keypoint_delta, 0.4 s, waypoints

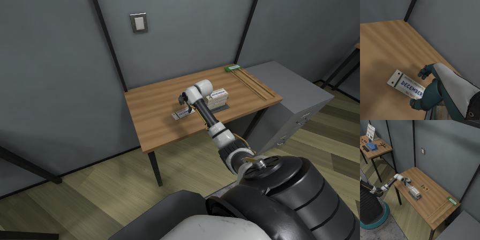R 43 602 603, 1 100 0, -52 0 86, 64, tips 15 7 124, 24 86 125, 6 86 125, -10 40 66, -21 39 60. Base. Head -34 49. Camera 662, 1 77 64, 100 -1 0

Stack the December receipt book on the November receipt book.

R491519497499499504502499496t500500500i500500500m500500500r500500500l500500500 B500500500 E500500
